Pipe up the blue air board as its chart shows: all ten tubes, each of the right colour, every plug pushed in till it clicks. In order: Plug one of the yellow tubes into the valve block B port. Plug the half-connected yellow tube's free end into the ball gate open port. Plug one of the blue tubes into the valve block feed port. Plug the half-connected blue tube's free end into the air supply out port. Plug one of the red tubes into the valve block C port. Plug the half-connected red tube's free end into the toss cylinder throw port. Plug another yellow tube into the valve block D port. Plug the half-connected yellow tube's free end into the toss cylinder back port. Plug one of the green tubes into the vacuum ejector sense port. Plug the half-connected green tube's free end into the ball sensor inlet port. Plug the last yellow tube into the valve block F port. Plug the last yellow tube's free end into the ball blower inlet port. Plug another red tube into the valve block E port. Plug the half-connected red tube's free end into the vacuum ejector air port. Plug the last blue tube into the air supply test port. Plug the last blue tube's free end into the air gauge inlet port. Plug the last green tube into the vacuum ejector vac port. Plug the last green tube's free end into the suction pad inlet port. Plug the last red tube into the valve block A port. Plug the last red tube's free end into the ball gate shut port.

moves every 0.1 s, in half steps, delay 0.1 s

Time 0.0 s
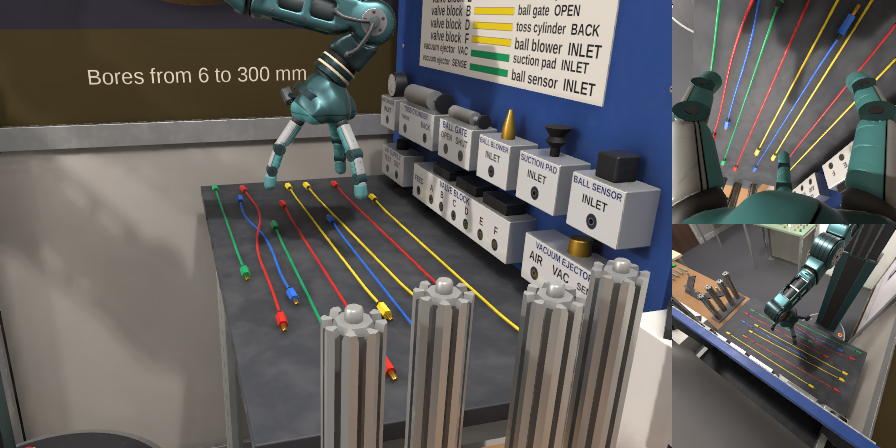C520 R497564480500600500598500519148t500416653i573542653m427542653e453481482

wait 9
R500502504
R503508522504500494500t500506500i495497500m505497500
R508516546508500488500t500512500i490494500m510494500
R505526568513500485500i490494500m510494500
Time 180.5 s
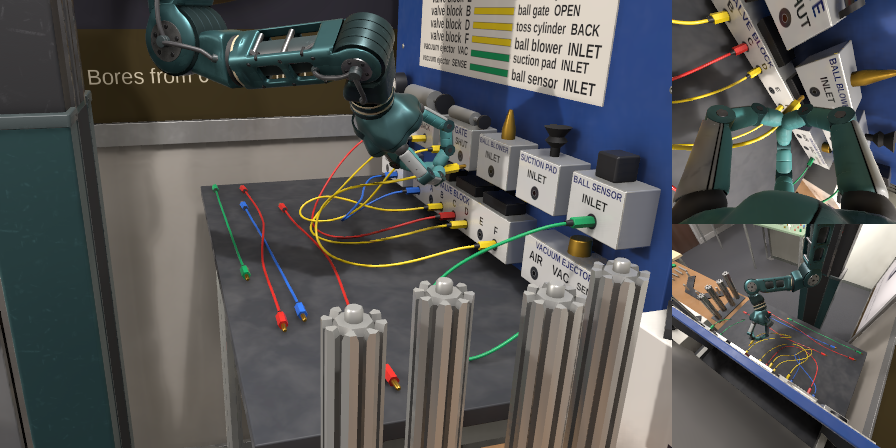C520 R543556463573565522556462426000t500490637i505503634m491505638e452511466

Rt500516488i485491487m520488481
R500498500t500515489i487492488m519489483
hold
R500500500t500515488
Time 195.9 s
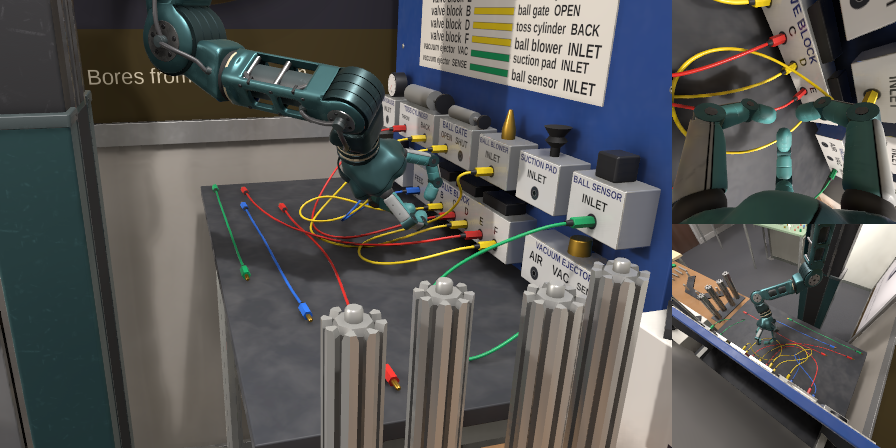C520 R531570469566568533568464436023t500481637i519511637m483510636e447511469

R435460582499468508500
R442462590499468508500
R446462593499468508500
R450464593497470508500
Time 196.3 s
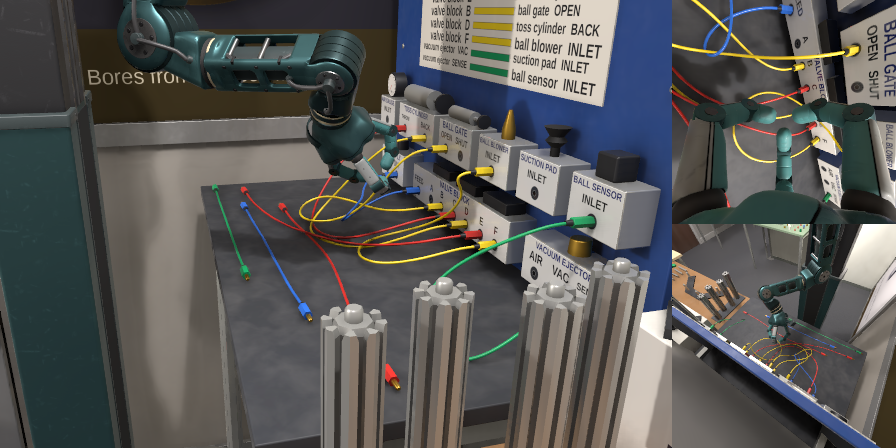C520 R518562488553572545583468454022t500481637i517510637m483510636e438510471

R450468595497470506500
R448472595497468506500
R448476597497468506500
R446480597495468506500
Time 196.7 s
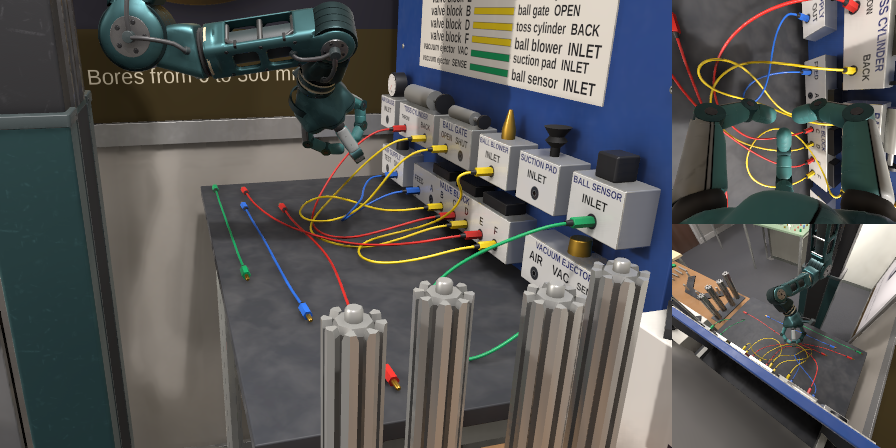C520 R506556508539576553592470474022t500481637i517510637m483510636e434510466

R444486597495466506500
R440492594496464504500
R436502592498464504500
R433516585498462502500
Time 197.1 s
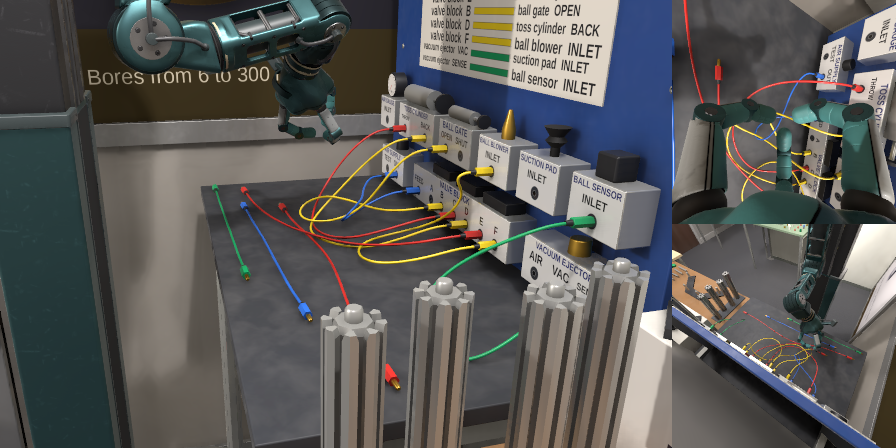C520 R493554528524579557596472498022t500481637i517510637m483510636e439510461

R427528581496460502500
R424540570496460500500
R423552560498460500500
R422564550498460500500
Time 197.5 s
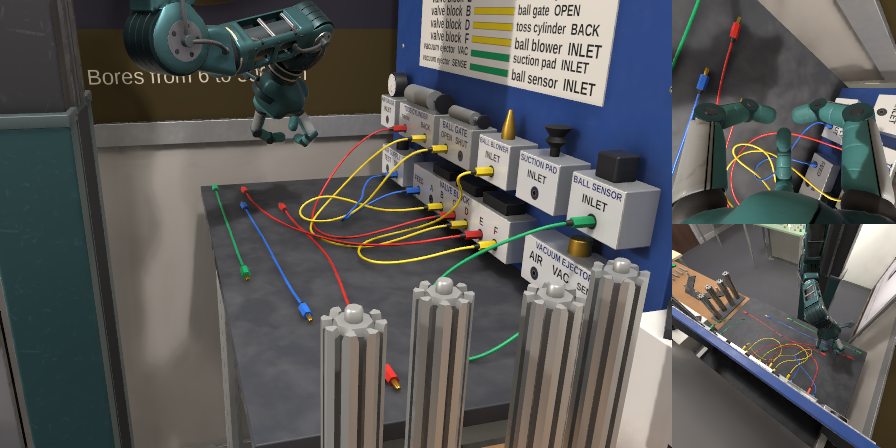C520 R477562543508581559592472526022t500481637i517510637m483510636e446511463

R425572542498462500500
R434572533500466498500
R445568528500470498500
R459558522500474500500
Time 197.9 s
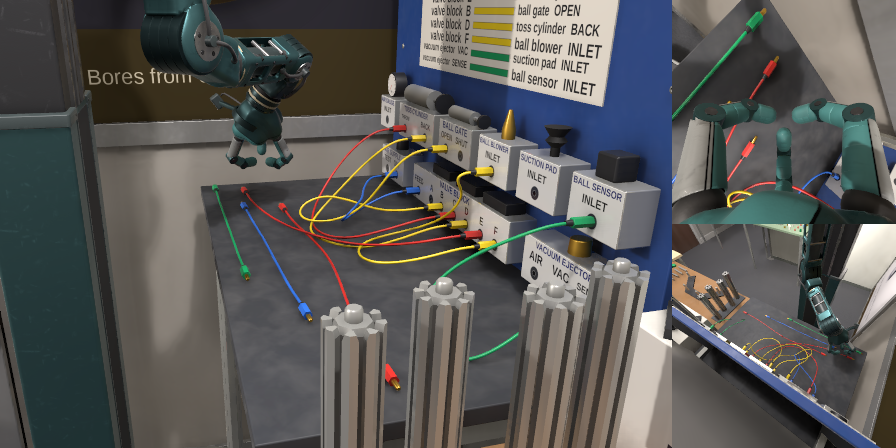C520 R462577550495581558583471548022t500481637i517510637m483510636e450511468

R474544517500480500500
R487526511
hold
hold
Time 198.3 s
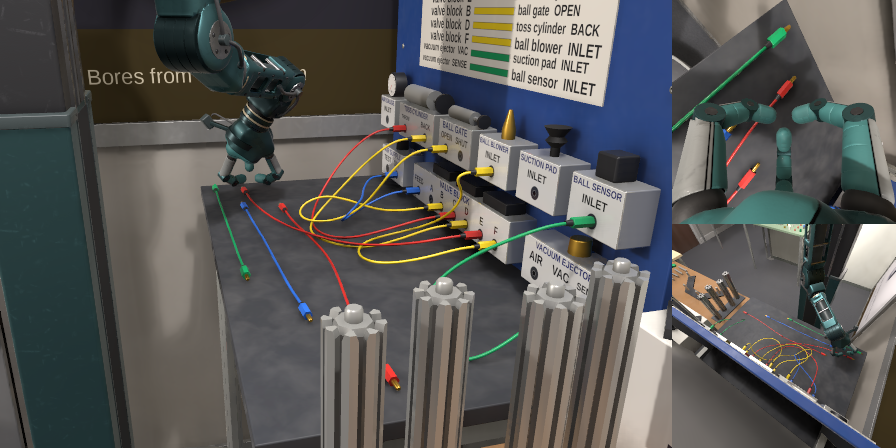C520 R458583553490581557578471555022t500481637i517510637m483510636e452511472

hold
R497474508494500501500
R492458519490500501500
R487490531492500499500
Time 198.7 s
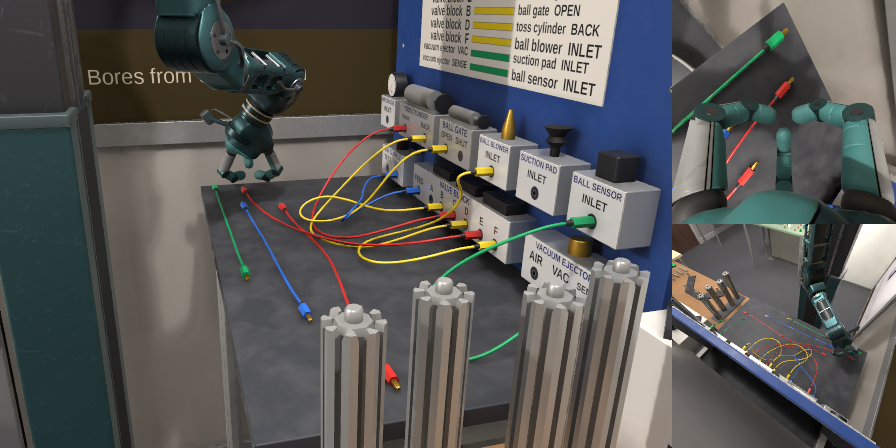C520 R458578554489583554578473556022t500481637i517510637m483510636e452511474

R483540532494502497500
R490562523496502498500
R497562510
R500550500
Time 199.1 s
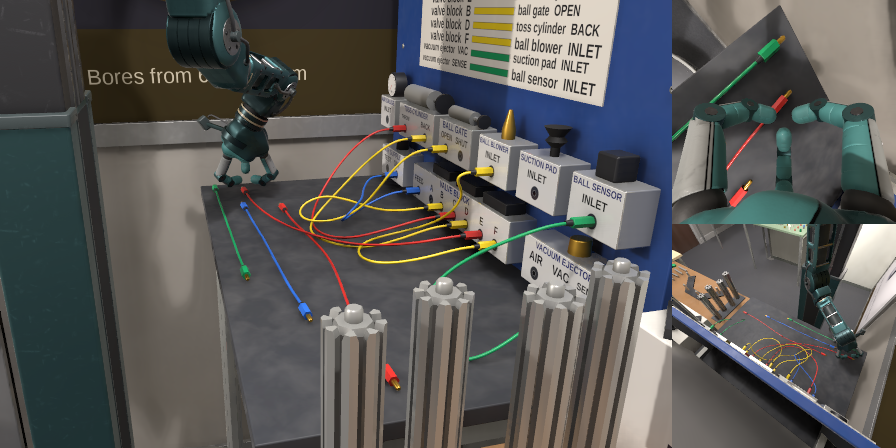C520 R455589559491585552579474556022t500481637i517510637m483510636e455510481

R500534496t500502500i498499500m502499500
R500518498t500504500i496497500m504498500
Rt500504500m504498500
R498510500t500504500i496497500m504498501
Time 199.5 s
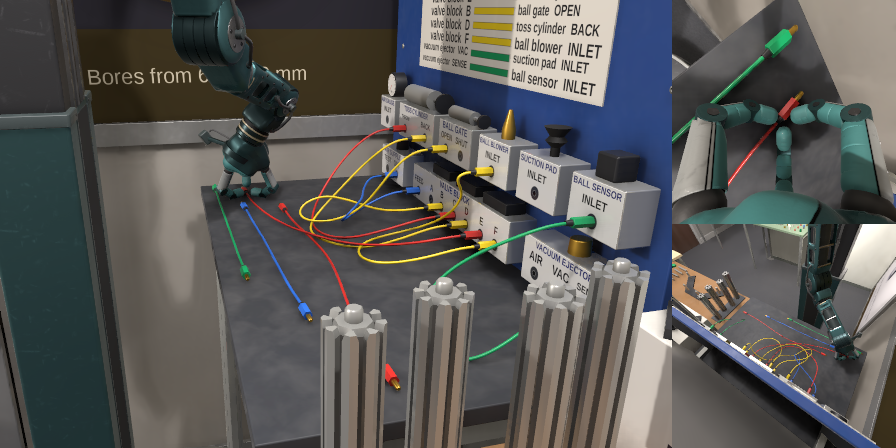C520 R456593559491585552579473556015t500484636i514508637m486508636e455509483

R498510500t500504500i495497500m504498501
Rt500504500m503498501
Rt500499500i499500500m504498501
Rm504498500
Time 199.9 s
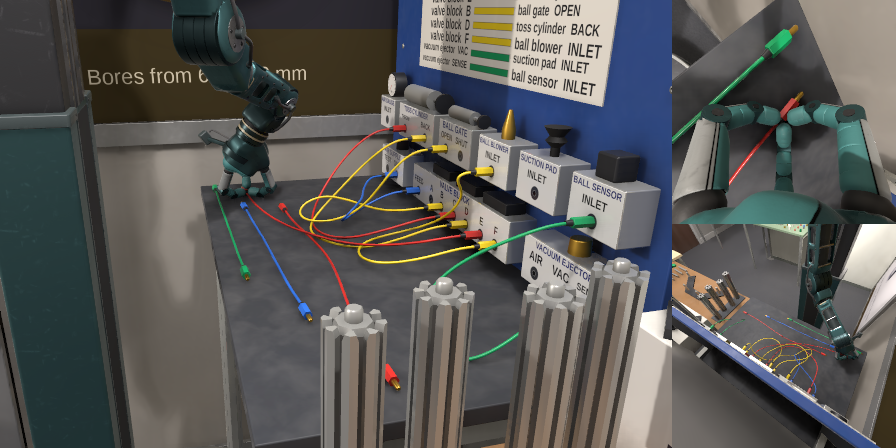C520 R456593559491585552578473556009t500487637i512507636m490506637e455509483

Rm504497500
R498502498t500504498i495497498m504498497
R498494498t500505498i495497497
R498482498m503498496
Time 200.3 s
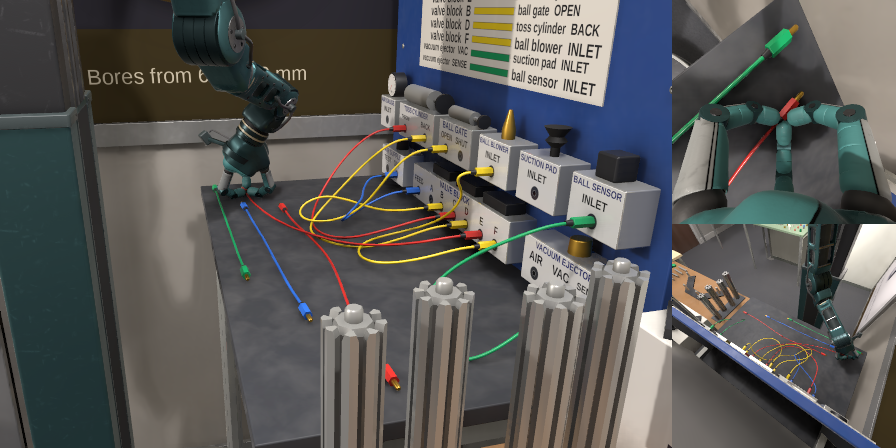C520 R456593559491585552579474556007t500486637i510506635m492505637e455510483

R500468500t500505497m505497495
R500452500t500505497m505497495
R500446498t500506497i496498498m507496495
R500464498t500506496i495497497m507496494
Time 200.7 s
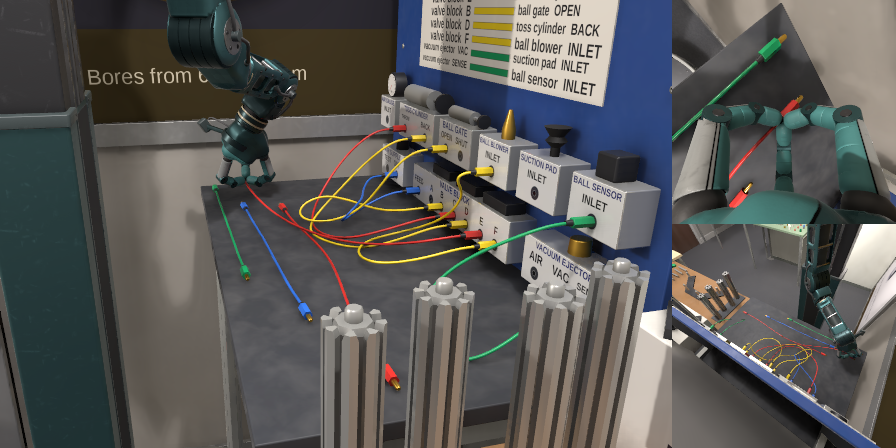C520 R455584559491585552579474556003t500489636i507504633m491505636e454510479

Rt500506497m508495494
Rt500506496i495497497m509495493
Ri497498498m508495494
hold
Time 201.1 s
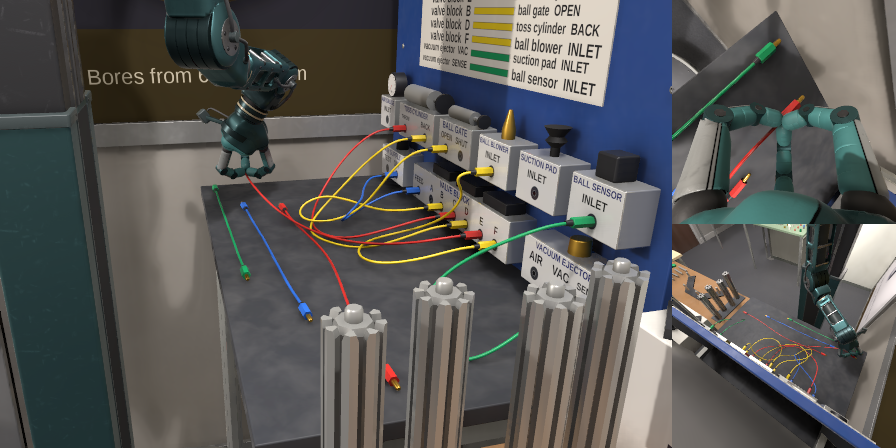C520 R455582559491585552579474556002t500489636i506503633m491505636e454510479

Rt500507496i495497497m510494493
R507488495500506498500t500509494i493496495m512493490
R519468488500512498500m513493490
R535454473502520496500t500510493i491495493m514492488
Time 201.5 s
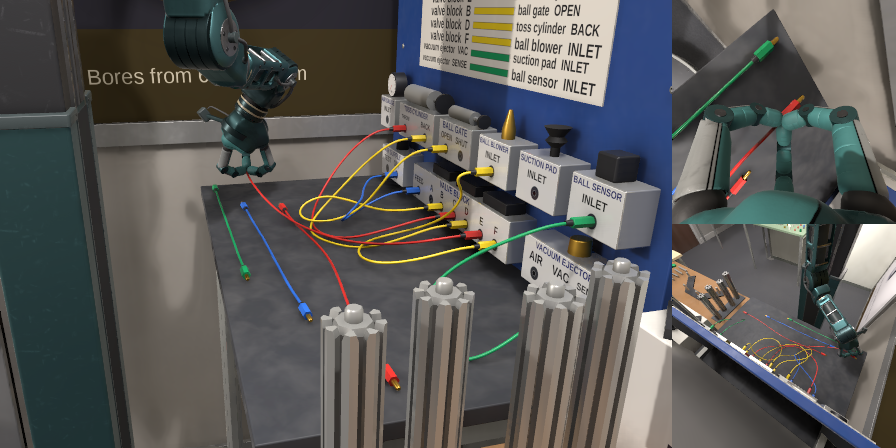C520 R457579558494585552581473553001t500489636i505503633m491505637e453511476

R553448459502528496500
R566448449501532494500t500511492i490494492m515491487
R572448443501534494500m516491487
R575452441501534494500t500512491i489494491m517490486
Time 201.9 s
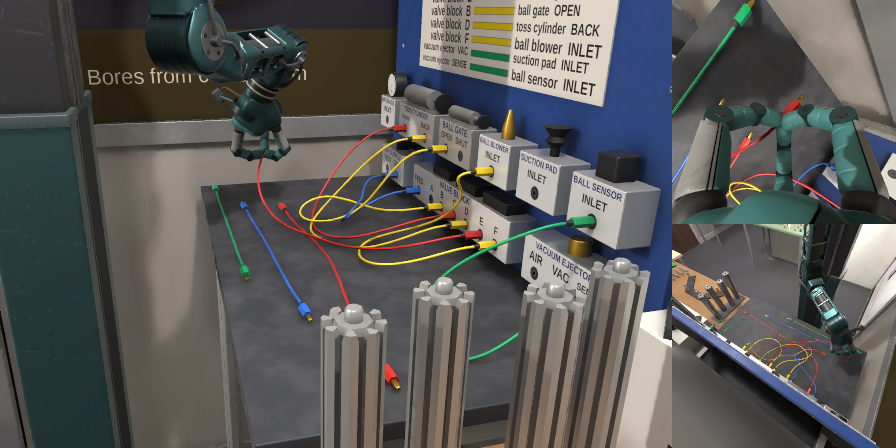C520 R471568548508584553589470534001t500490636i505503633m491505637e449511466

R575456439501534492500m517490485
R575460437501534490500t500513490i488493490m518490484
R575462433501534492500
R576464430499534492500t500514489i487492488m519489482
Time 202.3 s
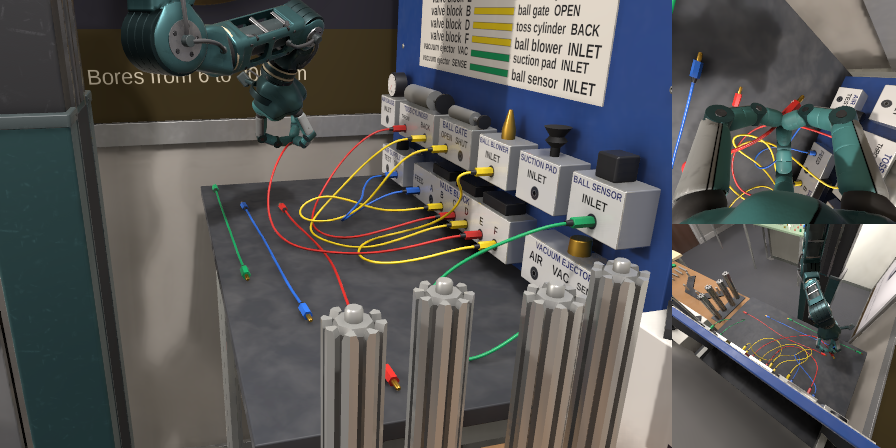C520 R487559534525583550593465512001t500490636i505503633m491505637e443510460

R574466427497532490500
R570472425497532490500t500515488i486492487m520488481
R566476422497530490500
R565480416497530490500t500516488i485491486m521488480
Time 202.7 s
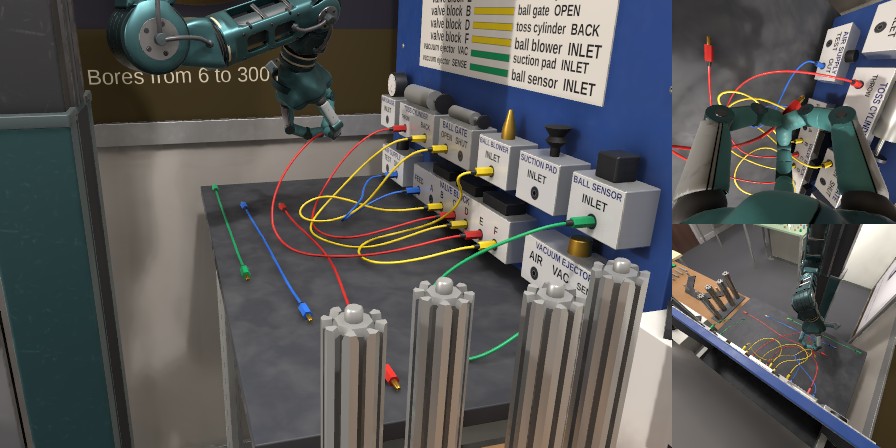C520 R502553518540582542591460491001t500490636i505503633m491505637e438510461

R563484412497528488500t500516487i484491485m522487479
R558492410495526489500
R556498407495526489500t500518486i483490484m523487477
R552506405497524490500t500518485i482490483m524486476
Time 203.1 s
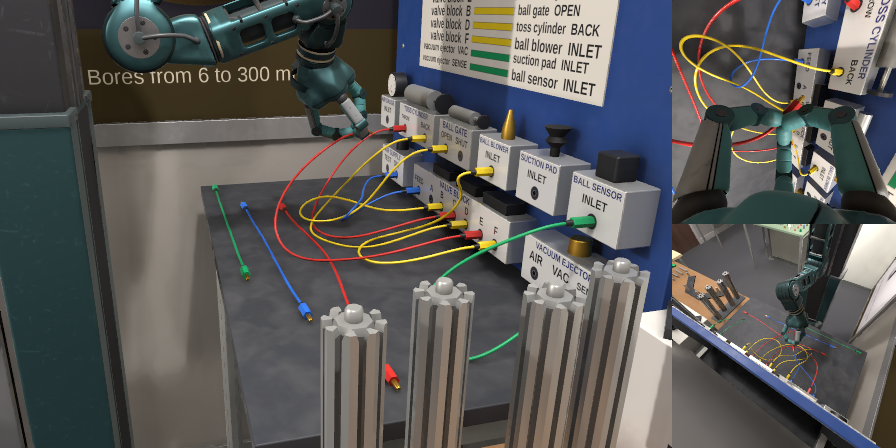C520 R514550499553579531585453475000t500490637i505503634m491505638e435510465

R548514403497522492500
R546520402497520494500t500519484i481489481m525486474
R544526404498520496500
R542532404500518496500
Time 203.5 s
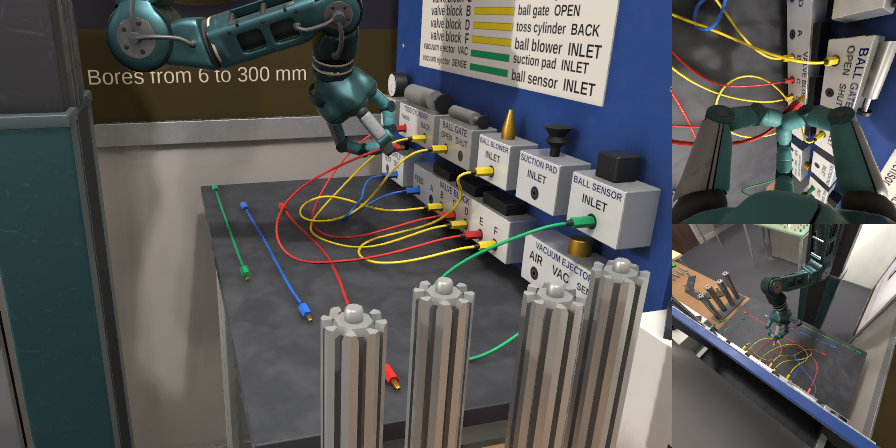C520 R524554479561576522578449464000t500490637i505503634m491505638e438510469

R540538404502518496500
R540542406504518498500
R540546408506516501500
R542548410508516501500
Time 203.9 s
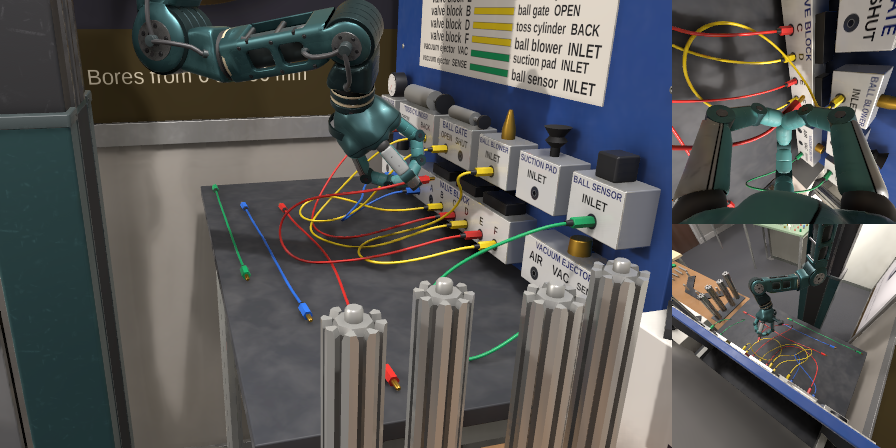C520 R533562459564575518572450453000t500490637i505503634m491505638e449511468

R541550412508516501500
R541552414508518501500
R543554416510518501500
R544550424510518501500
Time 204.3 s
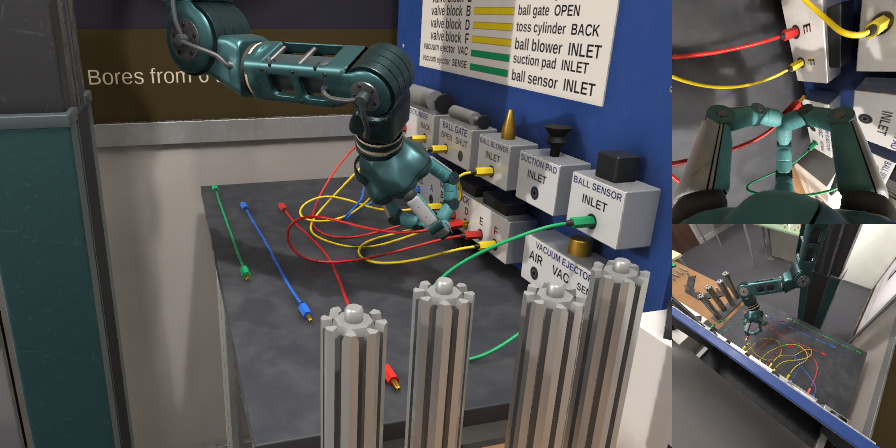C520 R542574440566573516566454441000t500490637i505503634m491505638e463510459

R545546434510516501500
R545538452508514501500
R543526472506514501500
R531514489504510502500
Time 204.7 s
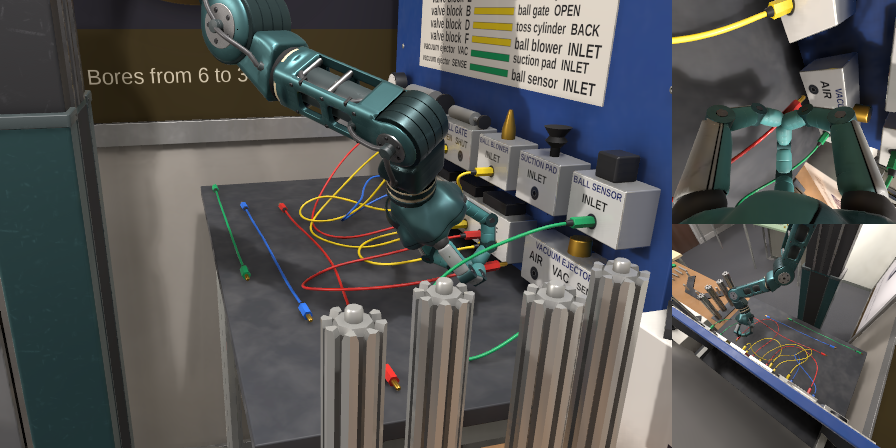C520 R551581429568572513559458431000t500490637i505503634m491505638e476505447

R514506497
R502500500500502500500t500518485i483490483m524486476
Rt500515489i487492488m520489482
hold
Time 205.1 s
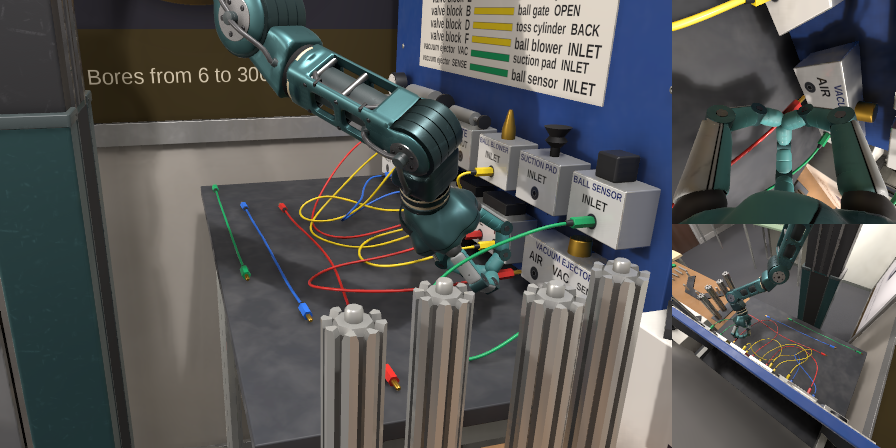C520 R553582429568573512557459429000t500490637i505503634m491505638e478504446

R502500500
R511500507500500498500
R523498514498498496500
R523502510
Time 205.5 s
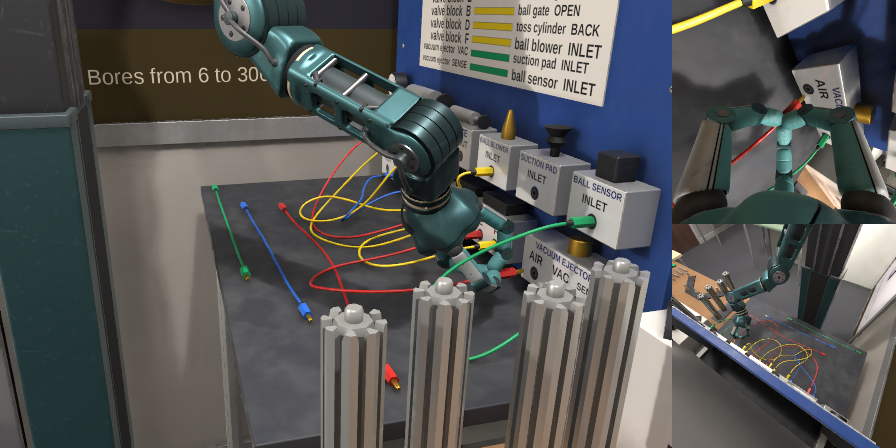C520 R555582430569572512557457430000t500490638i505503634m491505638e479503446

R518506502500500498500
R512508497
R511508495
R506502499500500496500
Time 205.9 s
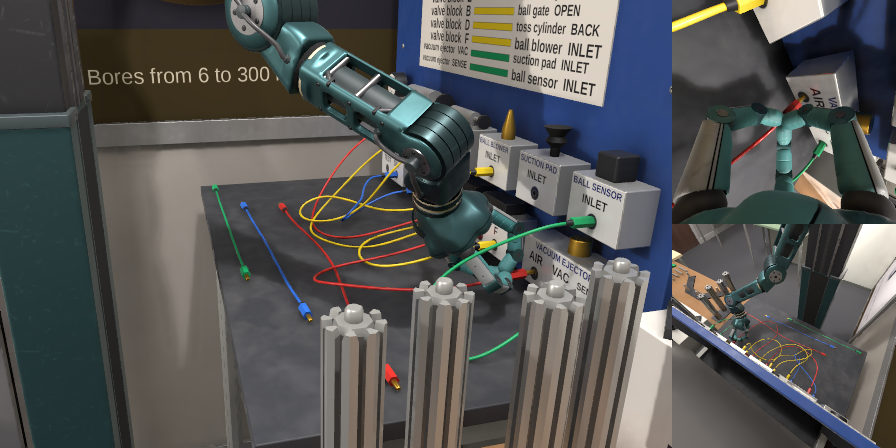C520 R559584430569571512557457430000t500490638i505503634m491505638e483501444

R504494502503498490500
R508492505503498488500
R514494505503498488500t500515487i485491486m521488480
R514498503503500490500t500517486i483490484m523487478
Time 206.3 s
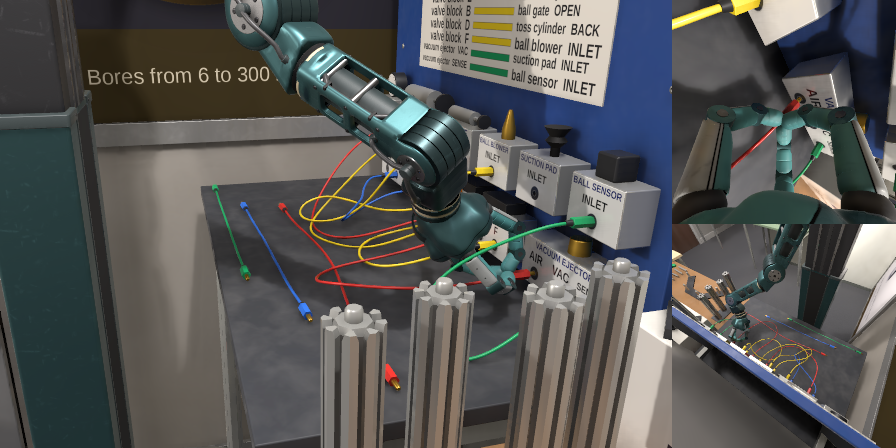C520 R560583431574566514554455429000t500490637i505503634m491505638e482501443

Rt500519484i482489481m525486475
Rt500519483i481489480m525485473
R508496501
hold
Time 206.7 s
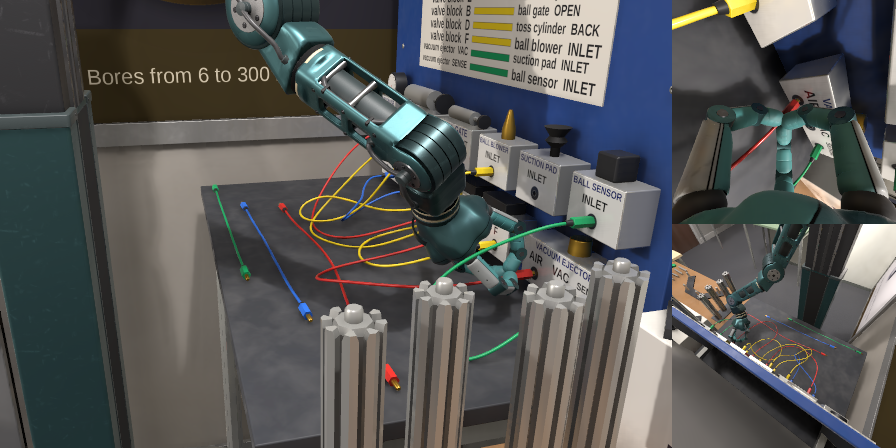C520 R560583431575564515553454429000t500490637i505503634m491505638e482501443

hold
R514496503
R522496504
R528494505
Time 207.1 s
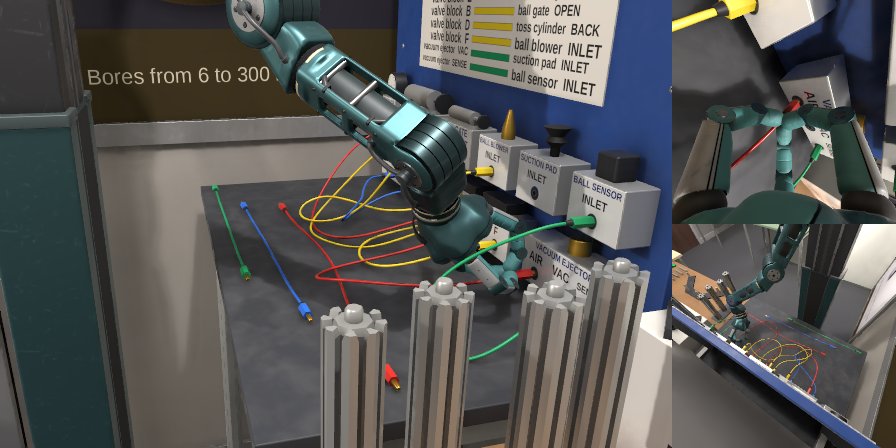C520 R560583431575565515553455429000t500490637i505503634m491505638e483500443

R532494505
R527496507
hold
hold
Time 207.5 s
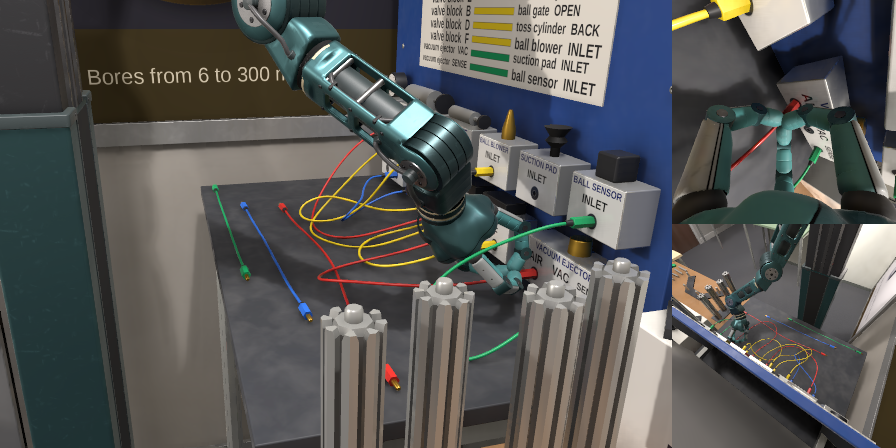C520 R561583431575565515553455428000t500490637i505503634m491505638e485499442

R524494504i481489481
R514498501498500498500t500516486i484491484m522487478
R504500498498500500500t500506493i495497494m511494489
R502500500t500494499i508504501m497502497
R500498500t500491500i512507502m492504498
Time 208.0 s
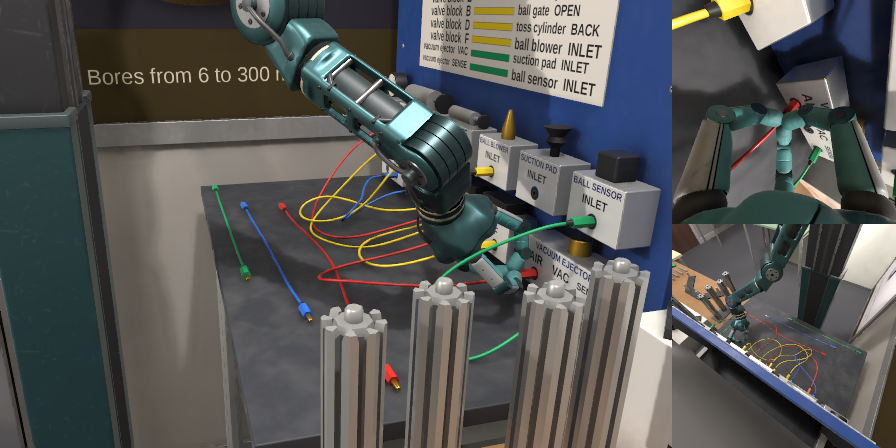C520 R562583431574565514553454429001t500490637i505503634m491505637e484500443

R494490499t500490501i511506503m491505499
R486484499m493504501
R474478495t500498500m497502501
R464474496500498500500t500501500m500500501
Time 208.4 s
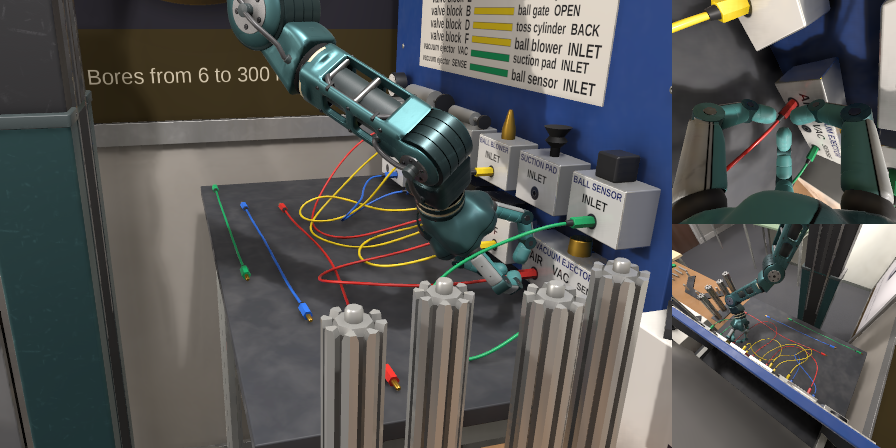C520 R560580431574565514554454429022t500480637i516509636m483510636e480503445

R451470511500490498500
R442468532500480498500
R436470556500476496500
R434472576501476492500
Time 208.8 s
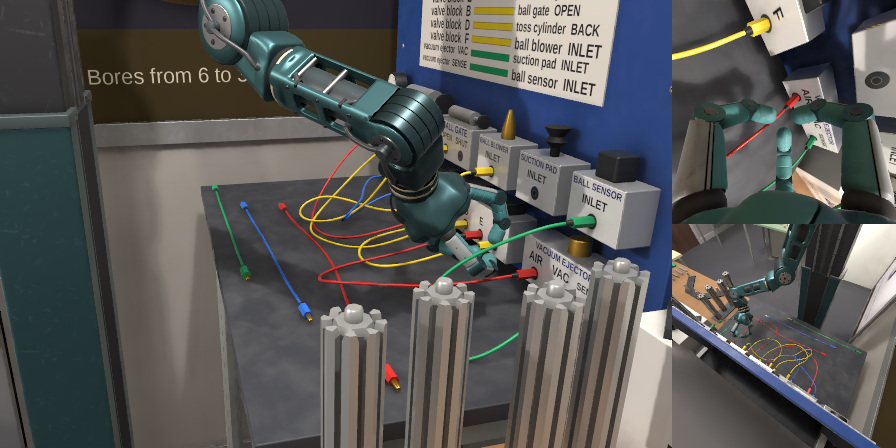C520 R549574435573565521560454434021t500481637i516509636m483510637e468508453

R435478588501476492500
R438482592501476494500
R440486592500476496500
R438490590500474496500
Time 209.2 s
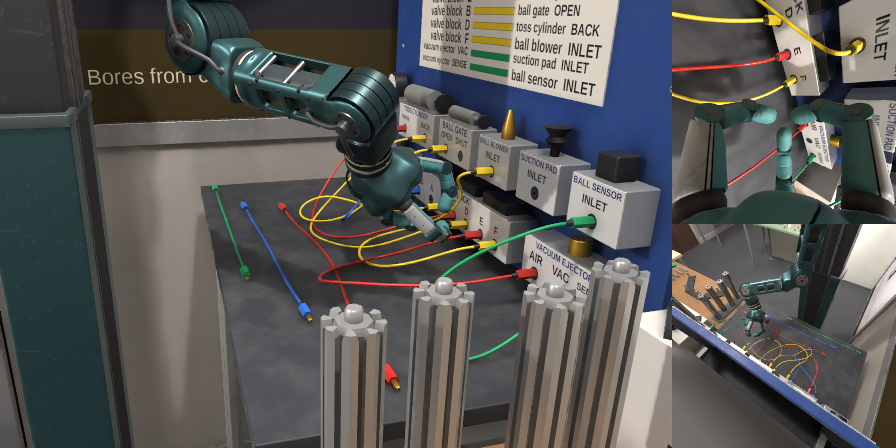C520 R536569453571562533568451445021t500481637i516509636m484510637e454511465

R437494588500472498500
R435498586500470502500
R431502583499466506500
R430506577497464510500
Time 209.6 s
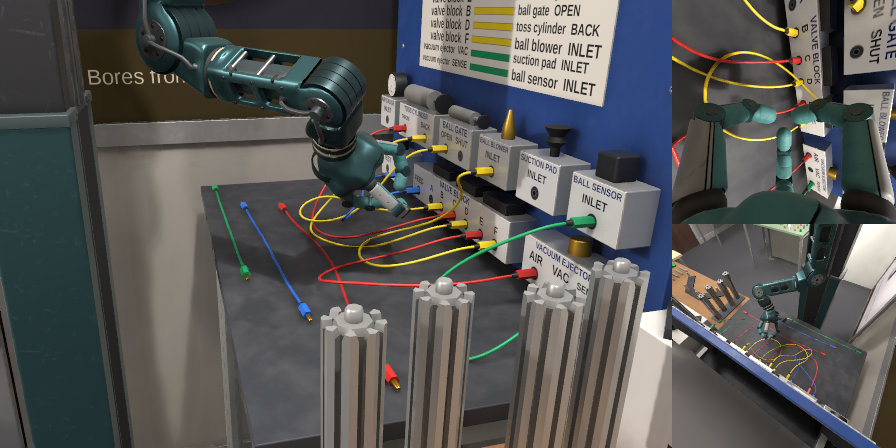C520 R522568472563562547578451460021t500481637i516509636m484510637e443511472

R432510571495464512500
R433514565495464512500
R436516558495464512500
R436516554493464513500
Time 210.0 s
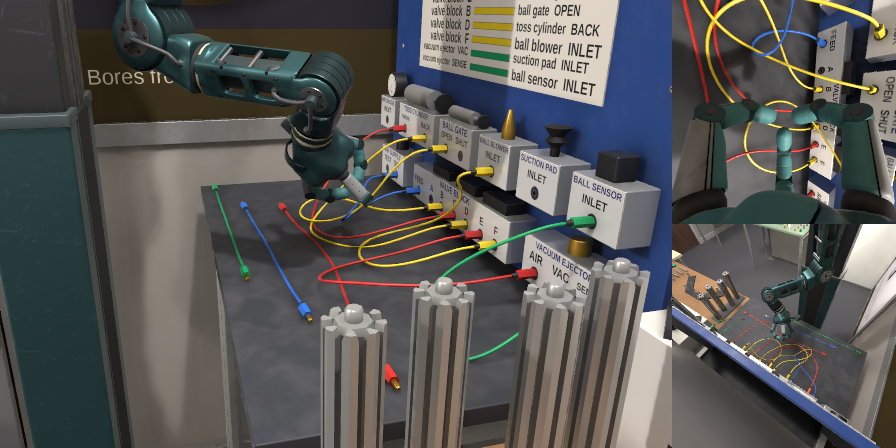C520 R507571487544568558589457484021t500481637i516509636m484510637e436510472

R438516552491464513500
R438518550489464513500
R439518548489466511500
R437518548489466511500
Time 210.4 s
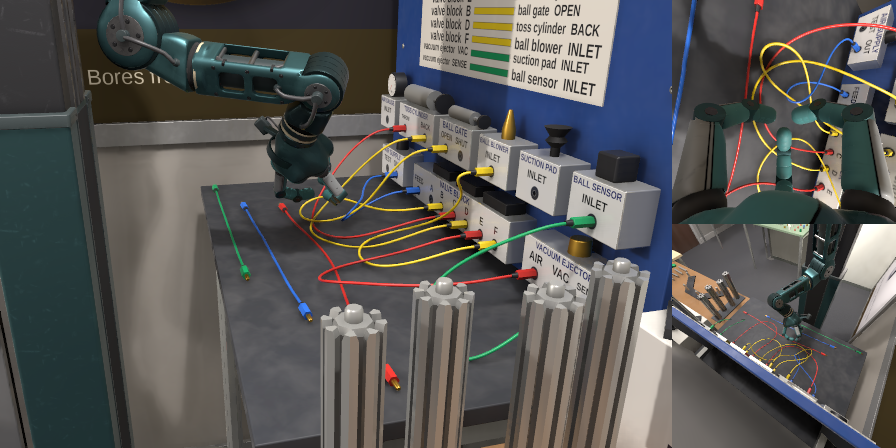C520 R493575498522576561593465511021t500481637i516509636m484510637e432509468

R437518548489466509500
R434520549489464509500
R428518553489464507500
R425514559491464505500
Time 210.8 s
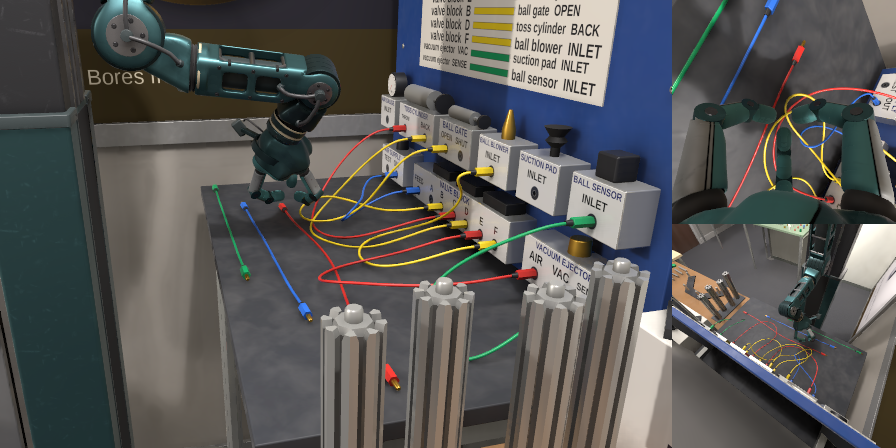C520 R479579509502582557589473537021t500481637i516509636m484510637e433509461

R429510559498472502500
R440508558504478498500
R455514550506486497500
R472518539506494497500
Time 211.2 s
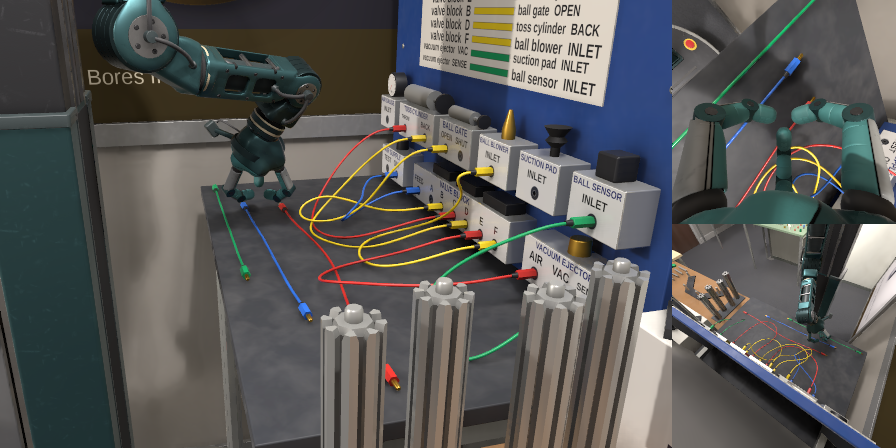C520 R464582520491583554580474554021t500481637i516509636m484510637e438509455

R488512523506500499500
R497504510
hold
hold
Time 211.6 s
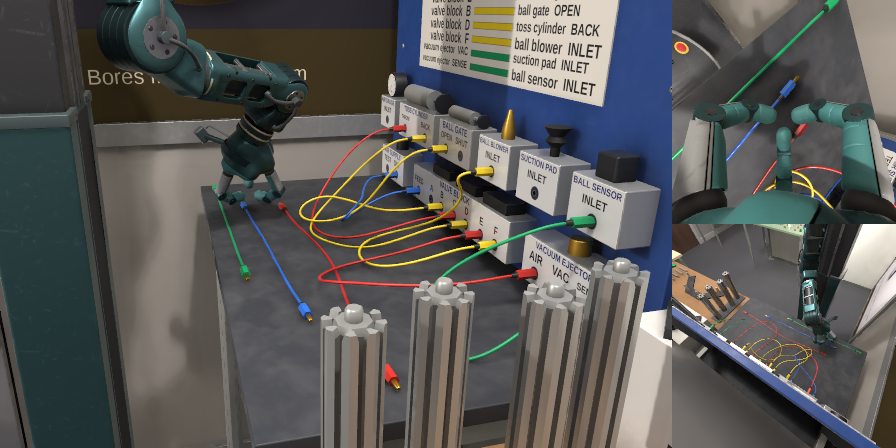C520 R462584525491582557579471554021t500481637i516509636m484510637e439509455

R486506519496500500500
R472514537492502499500
R482528536492502499500
R499538524494500499500
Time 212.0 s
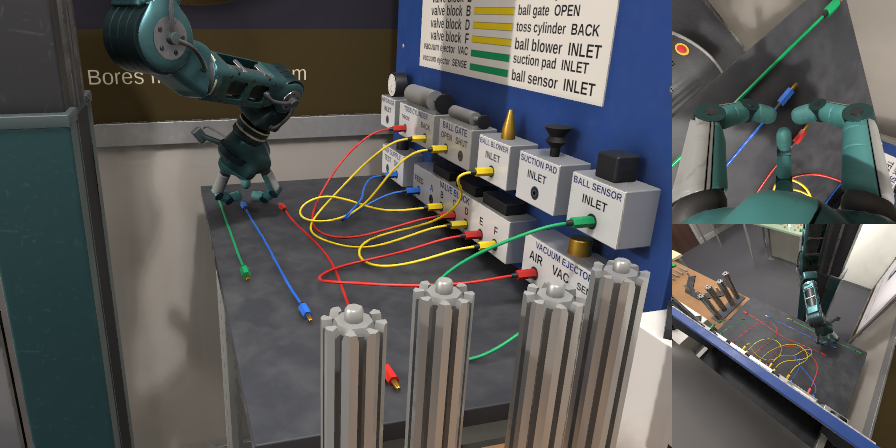C520 R458586529492584554580473554021t500481637i516509636m484510637e443510457

R507538513
R504530504t500503500i498499501m503499500
R500518498t500505500i496498501m504497500
R500508498t500505500i496498500
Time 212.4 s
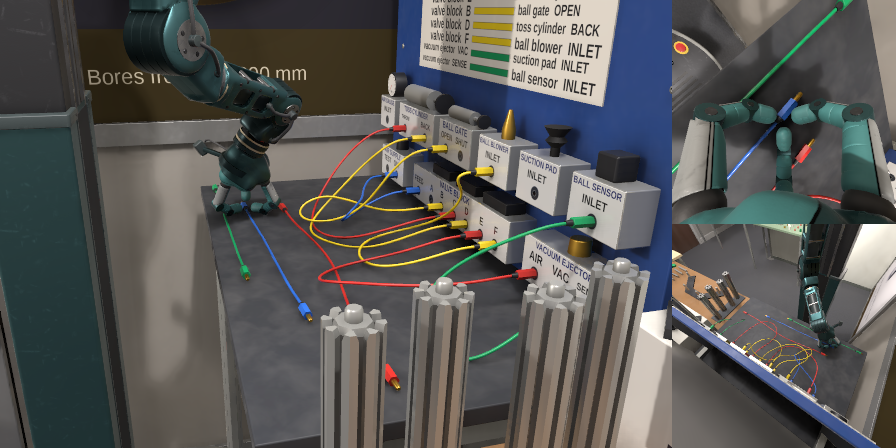C520 R459593532492585552579473555018t500483637i516509637m485509636e446511461

R498510498t500505500i495497499m504498500
Rt500504500i495497499m504498500
R498510500t500502500i499500500
Rt500499500m503498501
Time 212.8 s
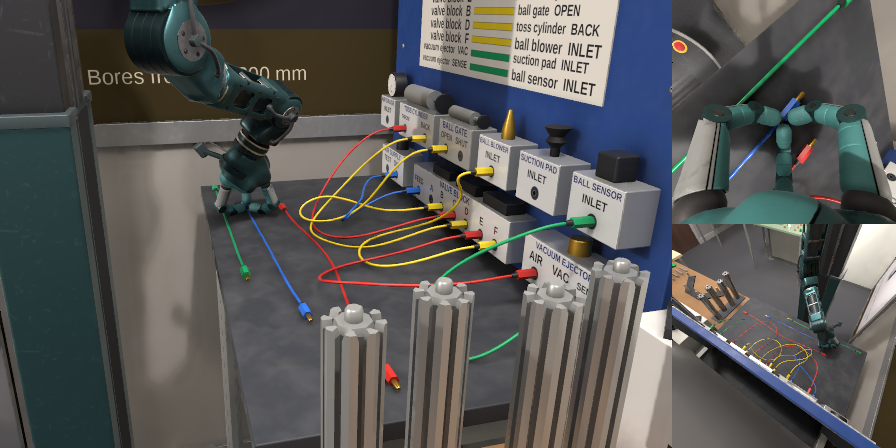C520 R459593531493585552579473555009t500488637i512507636m489506636e446511461

Rt500503498i496498498m502499498
R498508500t500504497i495497497m503498497
R498502500
R498494500m504498497
